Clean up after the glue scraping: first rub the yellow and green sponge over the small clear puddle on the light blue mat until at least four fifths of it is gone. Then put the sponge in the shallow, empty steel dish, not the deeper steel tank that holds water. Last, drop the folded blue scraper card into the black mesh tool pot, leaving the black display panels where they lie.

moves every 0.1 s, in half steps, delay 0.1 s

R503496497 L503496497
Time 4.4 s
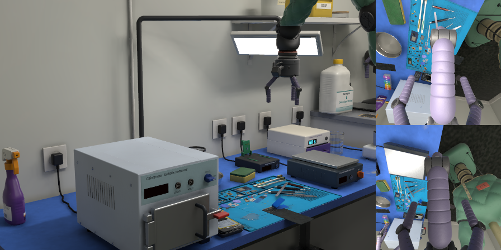C511 R674540672500600500600500491102e725455604 L584557646500600500600500491102e604448576

L498506501
L494522508
L486550520
L477578531
L469602543
L462618551
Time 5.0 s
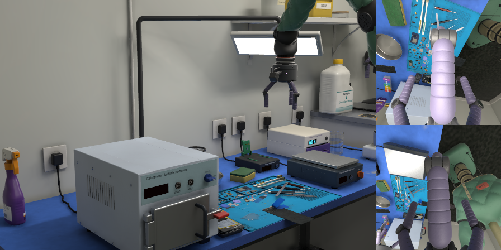C511 R674540672500600500600500491102e725455604 L582563649500600500600500491102e601450581

L456624559501498502500
L452624566
L447620573
L444614578
L439608585
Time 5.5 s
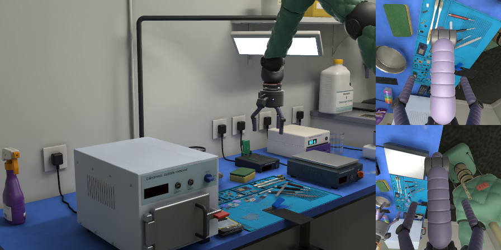C511 R674540672500600500600500491102e725455604 L573587661501600499600499492102e591464601

L434602589501498502500
L431592592
L431584592
L439568582
L450550567
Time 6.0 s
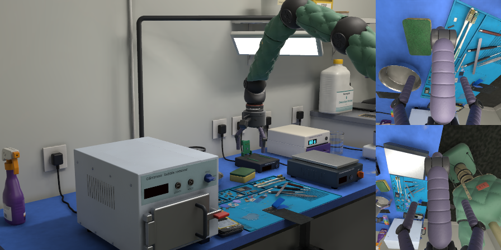C511 R674540672500600500600500491102e725455604 L562605676501600499600499492102e584486618

L467530545
L483514526
hold
L500498503501498502500
hold
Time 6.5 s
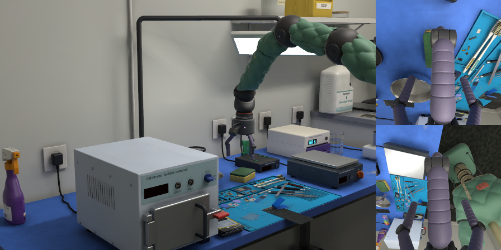C511 R674540672500600500600500491102e725455604 L554614687500600499600500492102e582498624

hold
L502498499
L502514496
L502536496
L502562496
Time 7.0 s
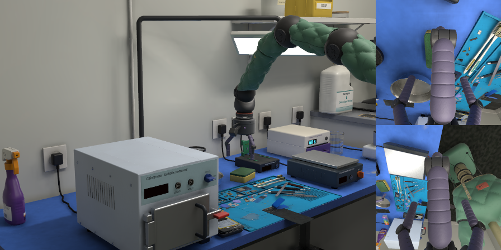C511 R674540672500600500600500491102e725455604 L554614688500600500600500493102e582498625

L503580497
L503580497
L502568496
L502544496
hold
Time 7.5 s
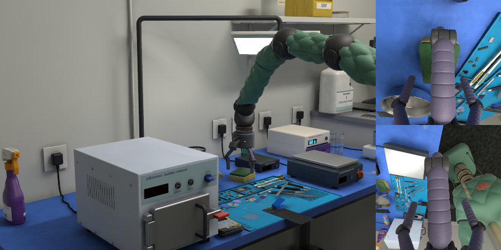C511 R674540672500600500600500491102e725455604 L554628687500600499600500493102e580508628

hold
hold
hold
hold
hold
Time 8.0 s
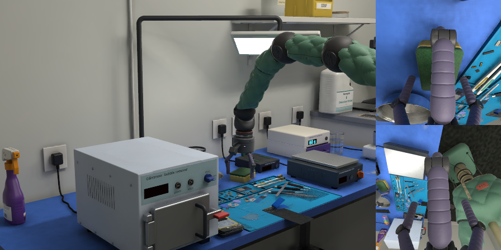C511 R674540672500600500600500491102e725455604 L554631687500600500600500493102e580510628

L503494497
L505492496
hold
hold
hold
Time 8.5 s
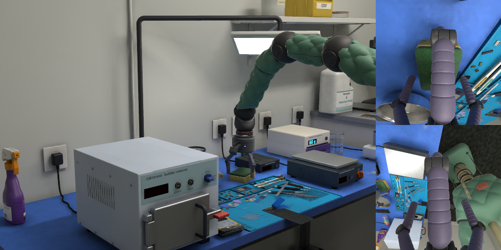C511 R674540672500600500600500491102e725455604 L554631687500600500600500493102e580510628

hold
L502496499500500500460
L502496499500500500460
L502496499500500500460
hold
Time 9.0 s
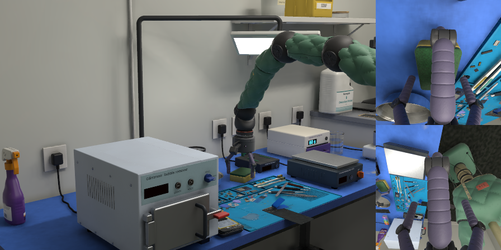C511 R674540672500600500600500491102e725455604 L554631687500600500600500493102e580510628

L500496497500500500460
L500496497500500500463
hold
hold
L503494497
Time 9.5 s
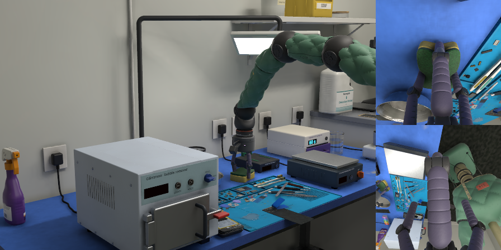C511 R675540672500600500600500491102e725455604 L554630687500600500600500493055e580510628

L503480497
L503456495
L502420487501502502500
L499396472
L496400435502506499500
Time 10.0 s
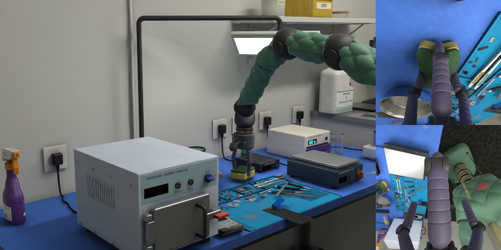C511 R674540672500600500600500491102e725455604 L554626687500600500600500493054e580506627

L493426397500510500500
L491458368499514498500
R500498497 L490480352499514498500
L492494345499514498500
L491500343500516500500
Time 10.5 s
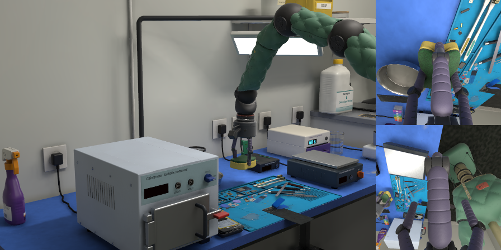C511 R674540672500600500600500491102e725455604 L552613669500600500599500487054e579488614

L491500343500516500500
L491500343500516500500
L491500343499514498500
L491502343497514500500
L491502343498516501500
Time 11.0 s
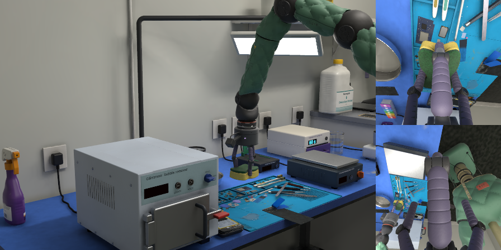C511 R674540672500600500600500491102e725455604 L550614639500600501597500477054e576479599

L492504345498516501500
L492508348500514500500
L490518358500512500500
L490534373
L493548395497506500500
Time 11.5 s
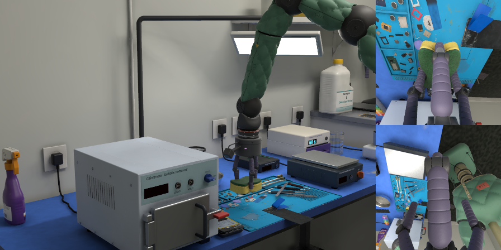C511 R674540672500600500600500491102e725455604 L548616610500600501595500467054e574475585

L496552419
L498544443
L500528466
hold
L499502493501500502500
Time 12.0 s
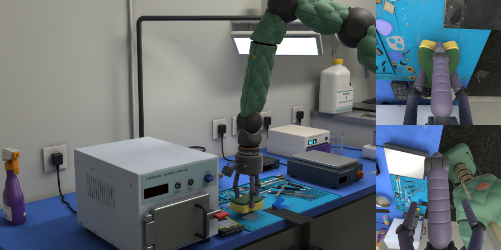C511 R674540672500600500600500491102e725455604 L547625595500600500594499465054e568480580

hold
L500496497
hold
hold
L502506499
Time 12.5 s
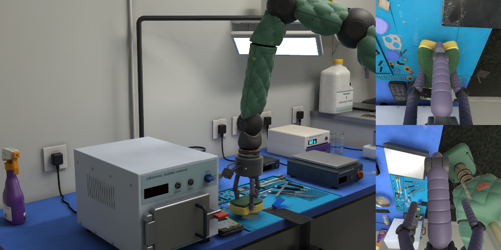C511 R674540672500600500600500491102e725455604 L546626594500600500594500465054e568481580

L502514499
L502524499
L505526496
L511518488
L518508479
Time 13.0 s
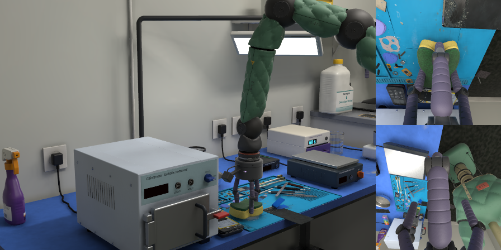C511 R674540672500600500600500491102e725455604 L546629594500600500594500465054e567483580

L529502467
L535502458
L538500456
L535500458
L521500479
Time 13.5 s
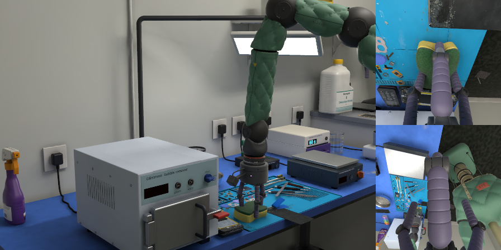C511 R674540672500600500600500491102e725455604 L550630590499600501594501465054e567483578

L503500500
L486500520
L477500531
L471500536
L469498538
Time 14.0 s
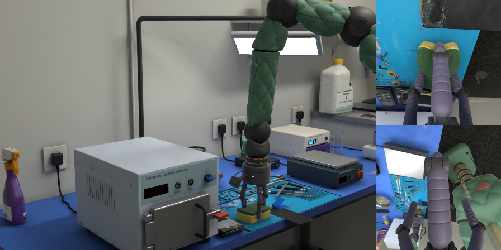C511 R674540672500600500600500491102e725455604 L551630589500600500594500465054e567484578

L475498529
hold
hold
hold
hold
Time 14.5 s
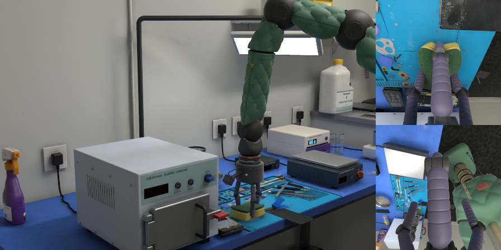C511 R674540672500600500600500491102e725455604 L547630594501600500594499465054e566485580

hold
L497480503
L495458504
L494422511
L490398522
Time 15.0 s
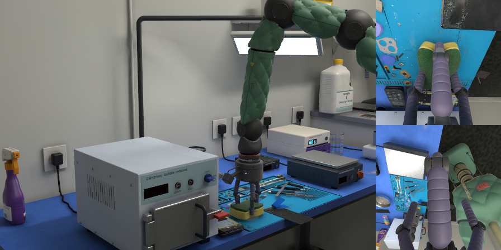C511 R674540672500600500600500491102e725455604 L547628594500600500594500465054e567483580

L478402554
L463422591
L449456621
L442480638
L441494642
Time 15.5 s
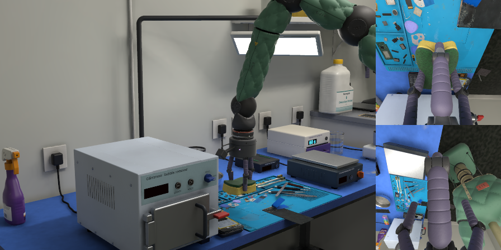C511 R675540672500600500600500491102e725455604 L541613606500600500594500465054e573473582

L441500642
L439500643
L440502645
L440502645
L441502642
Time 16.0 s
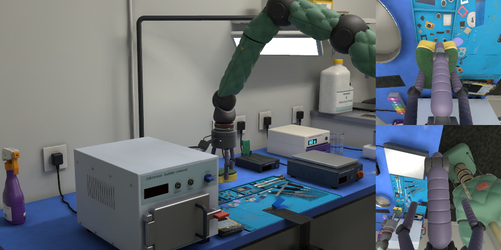C511 R674540672500600500600500491102e725455604 L531613630500600500594500465054e569484595

L441502639
L446502632
L456502610
L466500583
L480498550
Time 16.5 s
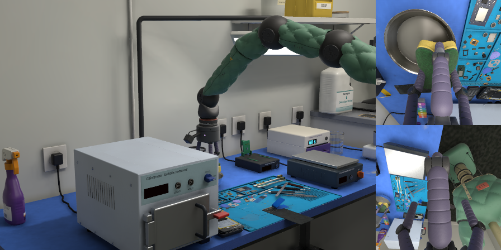C511 R674540672500600500600500491102e725455604 L518614660501600500594499465054e567500609

hold
hold
hold
hold
hold
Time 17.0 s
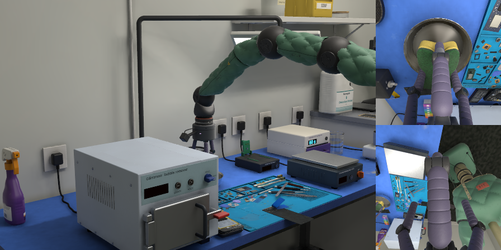C511 R674540672500600500600500491102e725455604 L516615666500600500594500465054e567506613

L502508499
L502522499
L503542497
L502558496
L502558496
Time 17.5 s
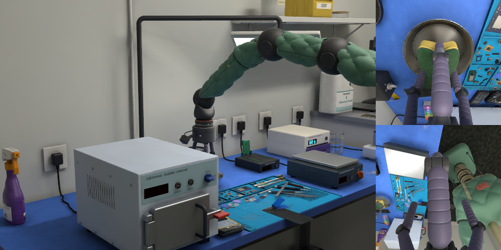C511 R674540672500600500600500491102e725455604 L516618667500600500594500465054e567508613

L500548497
L502530499
hold
hold
hold
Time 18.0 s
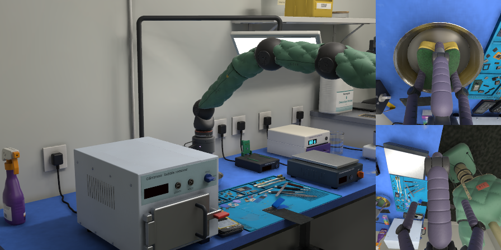C511 R674540672500600500600500491102e725455604 L515626667500600500594500465054e566515614

hold
hold
L503500497500500500532
hold
hold
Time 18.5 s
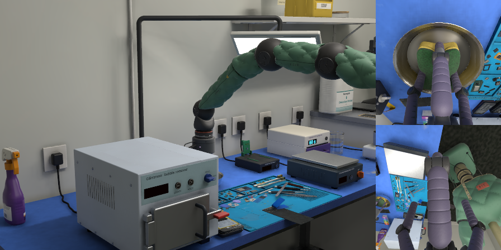C511 R674540672500600500600500491102e725455604 L515627667500600500594500465054e566515615

L503498497
hold
hold
hold
L503494497
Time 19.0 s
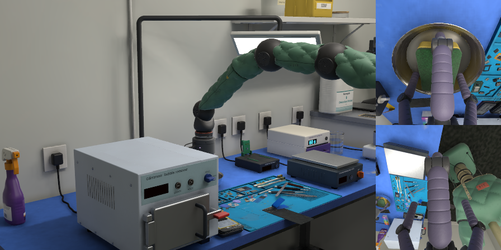C511 R674540672500600500600500491102e725455604 L515627666500600500594500465086e565515615

L503492497
L503480497
L502460499
L503428497
L508402491500498500497
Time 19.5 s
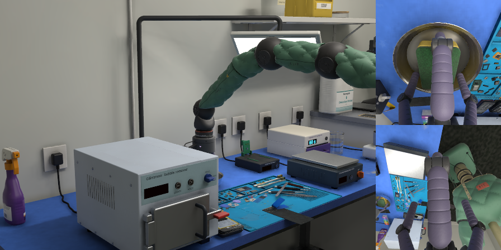C511 R674540672500600500600500491102e725455604 L516626666500600500594500465086e566513614

L529396469500488500500
L554412443500478500495
L578446416500468500500
L593476400499464498500
L600496392499460498497
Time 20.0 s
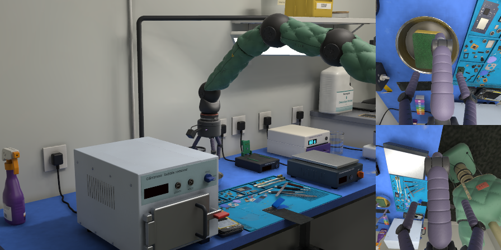C511 R674540672500600500600500491102e725455604 L521610660499600501596501473081e569495608

L603506389499458498494e517426453
L603510389499458498500
L603510389499458498500
L603510389499458498497
L604510388500456500494
